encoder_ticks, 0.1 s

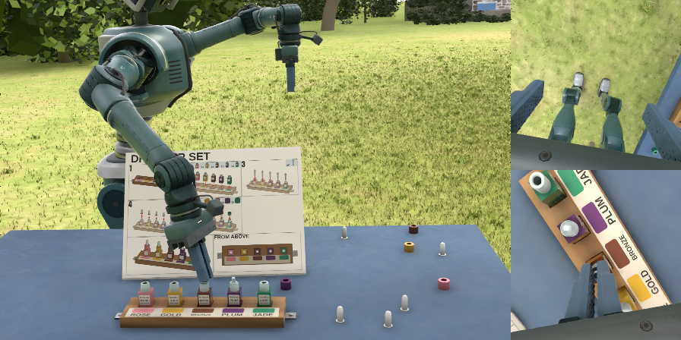R joints 50 89 -88 54 -58 45 -26, 302 -747 87, 25 -9 -96, -35 -94 0, 5. L joints 108 23 -94 91 -73 93 -112, 461 62 351, 0 0 -100, 0 -100 0, 110. Torso joints 474. Base. Camera 520 -1946 612, -9 96 -25, 100 8 -4
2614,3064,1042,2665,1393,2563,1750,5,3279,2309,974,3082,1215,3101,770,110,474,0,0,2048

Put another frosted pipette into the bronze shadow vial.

2610,3060,1040,2660,1399,2559,1746,0,3279,2309,974,3081,1215,3101,770,110,474,0,0,2048
